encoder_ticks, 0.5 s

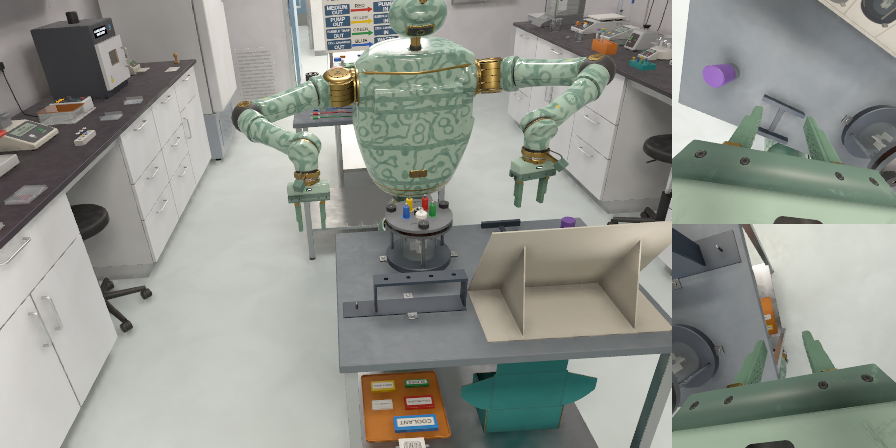R joints 83 69 -82 111 102 -92 71, 480 -349 145, 20 1 -98, 0 -100 -1, 50. L joints 113 51 -117 111 118 -86 96, 457 249 160, 0 0 -100, 23 -97 0, 58. Torso joints 310. Base. Camera 1685 -284 821, -87 0 -49, 4 100 -7
2988,2830,1112,3314,3208,1002,2857,50,3335,2627,720,3315,3394,1068,3141,58,310,0,0,2048

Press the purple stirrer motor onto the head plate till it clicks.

2988,2830,1111,3314,3208,1001,2857,50,3296,2816,702,3286,3334,1071,3008,58,310,0,0,2048
